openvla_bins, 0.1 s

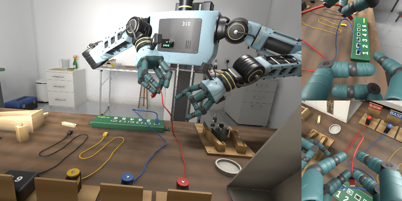R 22 -40 535, 28 90 -34, -88 9 -47, 16, tips 19 -16 131, 19 16 131, -19 8 129, -19 -8 130. L 107 18 585, -84 51 18, -2 -36 93, 8, tips 19 45 131, 19 20 93, -19 -45 131, -19 -20 93. Base. Camera 1002, 6 -96 -27

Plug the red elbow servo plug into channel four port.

120 127 133 115 133 123 37 128 128 128 128 128 128 128 128 128 128 128 128 130 129 121 126 121 125 19 128 128 128 128 128 128 128 128 128 128 128 128 128 128 128
